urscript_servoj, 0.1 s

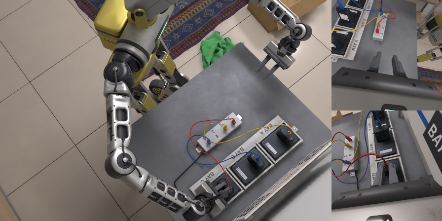R joints 95 66 -121 67 -25 56 -92, 521 -390 110, 34 64 -69, 88 -47 0, 12. L joints 75 27 -69 63 -63 91 -83, 497 74 177, -34 -63 -70, -88 48 0, 31. Torso joints 431. Base. Camera 448 -601 1446, -18 29 -94, 91 40 -5
servoj([1.6517, 1.1596, -2.1126, 1.1615, -0.4310, 0.9799, -1.5980]) # right
rq_move(228) # right
servoj([1.3075, 0.4768, -1.2076, 1.1054, -1.1003, 1.5911, -1.4510]) # left
rq_move(184) # left
set_torso([0.431])
set_base([0.000, 0.000, 0.0000])

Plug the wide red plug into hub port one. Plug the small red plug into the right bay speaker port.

servoj([1.6507, 1.1586, -2.1133, 1.1614, -0.4316, 0.9778, -1.5981]) # right
rq_move(255) # right
servoj([1.3116, 0.4785, -1.2168, 1.1050, -1.0936, 1.5863, -1.4543]) # left
set_base([0.000, 0.000, -0.0004])
